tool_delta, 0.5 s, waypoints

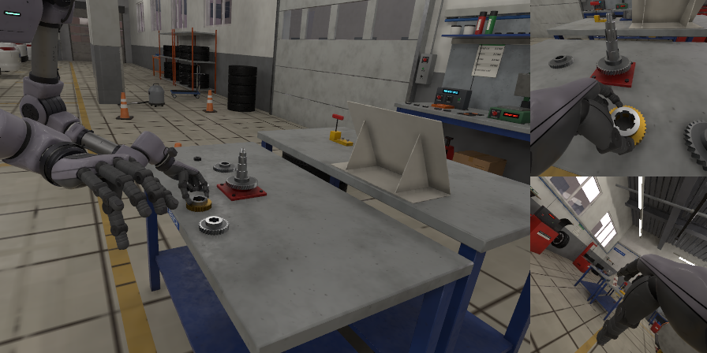R -151 225 406, 59 70 -40, 63 -71 -33, 96, tips 15 -12 123, 26 105 124, 5 106 125, -16 106 122, -40 102 103. L -191 454 1012, 40 86 -32, -52 -7 -85, 38, tips 16 -10 124, 24 -82 126, 5 -44 74, -11 -40 66, -27 -38 59. Base. Camera 484, 2 34 94, 100 -7 0

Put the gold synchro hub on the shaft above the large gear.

R500500500 L499499503500500500479t501473496i498528494m500500497r500500497l500500498 B500500500
